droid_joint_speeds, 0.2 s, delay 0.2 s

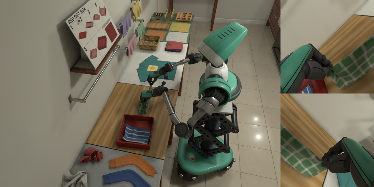R joints 47 43 -52 121 19 -77 51, 520 -105 120, 23 -2 -97, 96 16 23, 0, tips 16 40 125, 22 53 127, 5 52 126, -13 47 122, -27 49 109. L joints 43 42 -48 121 19 -75 47, 525 110 123, 24 1 -97, -96 17 -23, 0, tips 14 -43 124, 22 -50 126, 3 -51 126, -13 -47 122, -28 -49 110. Torso joints 256. Base. Camera 195 1247 1303, 22 -70 -68, -97 -25 -6

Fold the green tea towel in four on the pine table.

[-0.33, 0.13, -0.16, 0.21, -0.66, 0.13, 0.29, 1.00, 0.000, 0.000, 0.000, 0.000, 0.000, 0.000, 0.000, 0.000, 0.000, 0.000, 0.000, 0.000, 0.000, 0.000, 0.000, -0.31, 0.22, -0.19, 0.22, -0.60, 0.28, 0.40, 1.00, 0.000, 0.000, 0.000, 0.000, 0.000, 0.000, 0.000, 0.000, 0.000, 0.000, 0.000, 0.000, 0.000, 0.000, 0.000, -0.001, 0.000, 0.000, 0.00]
